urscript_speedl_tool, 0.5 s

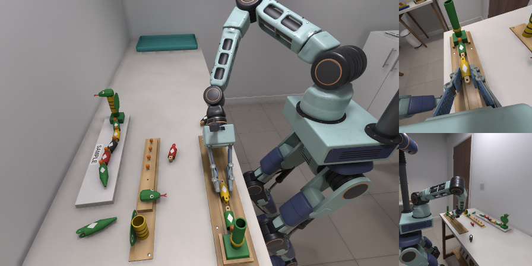R 69 542 413, 8 64 -76, -99 0 -10, 26. Base. Camera 589, -1 63 77, 100 1 0

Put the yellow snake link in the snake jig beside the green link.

speedl(in_tool([-0.010, -0.001, 0.011, 0.00, 0.01, 0.02]), a=5)
rq_move(211)
set_base([0.000, 0.000, 0.000])
